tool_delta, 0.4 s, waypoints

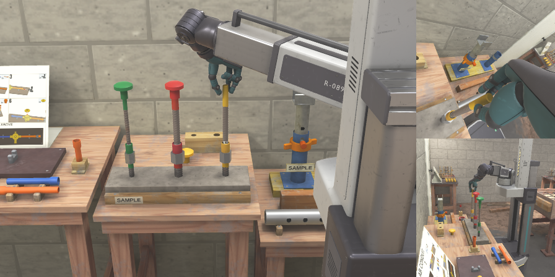R 39 473 1325, 1 100 0, 83 -1 56, 20, tips 16 31 121, 24 66 123, 5 66 123, -8 29 68, -17 31 59. Base. Camera 1566, -1 43 90, 100 2 0

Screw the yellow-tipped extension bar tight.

R498501501500500412502t499499500i500500500m501501500r500502509l500501512 B500500500
